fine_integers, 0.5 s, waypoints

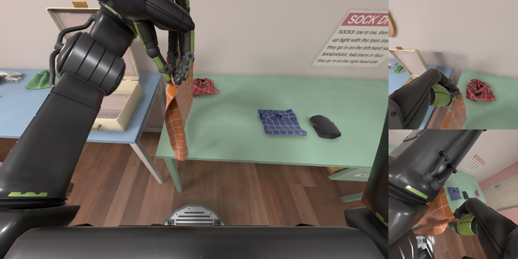R 345 48 582, -12 -6 -99, 63 -78 -3, 0, tips 15 43 125, 21 52 126, 5 49 125, -12 46 122, -28 49 110. L 675 27 587, 23 -32 -92, -81 -59 0, 0, tips 19 -42 125, 22 -54 127, 7 -44 123, -13 -47 121, -28 -49 110. Base. Head 0 52. Camera 99 1 721, 61 0 -79, 0 -100 0
34520,4792,58172,29409,10431,-2007,0,1464,4318,12480,2116,5167,12603,460,4909,12489,-1219,4646,12165,-2765,4927,10967,67485,2741,58659,25939,-13167,5350,0,1886,-4236,12474,2228,-5395,12673,665,-4367,12337,-1282,-4741,12116,-2805,-4938,10954,0,0,0,-2,9070

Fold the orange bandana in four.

34226,-330,57982,29699,8033,-4152,0,1942,7862,10586,1896,3005,11577,492,4085,11965,-1218,4709,12163,-2758,4923,10967,67113,-2428,58470,25009,-13952,5805,0,1973,-7628,10587,1890,-2936,11496,490,-3864,12031,-1279,-4773,12158,-2796,-4980,10954,-5,7,-1,0,9070
